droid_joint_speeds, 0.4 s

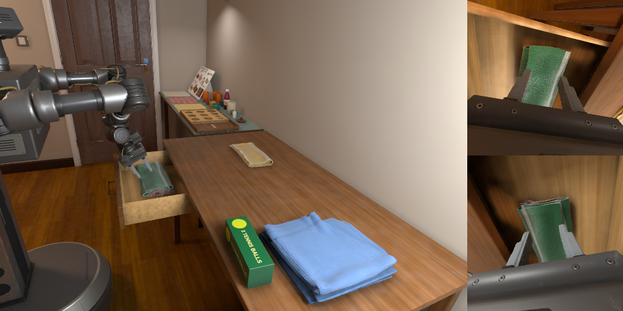R joints 97 -3 -121 113 -71 -28 118, 484 -47 753, 44 -2 -90, -90 3 -44, 48. L joints 93 19 -116 122 -70 -37 99, 492 150 753, 44 -2 -90, 90 -4 44, 48. Torso joints 622. Base. Camera 340 -1204 1353, 42 81 -41, 90 -43 6

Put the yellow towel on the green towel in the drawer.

[0.10, 0.11, 0.13, -0.01, 0.03, 0.28, -0.16, 0.56, 0.12, 0.05, 0.10, -0.01, -0.03, 0.32, -0.07, 0.57, -0.001, 0.000, 0.000, 0.000]
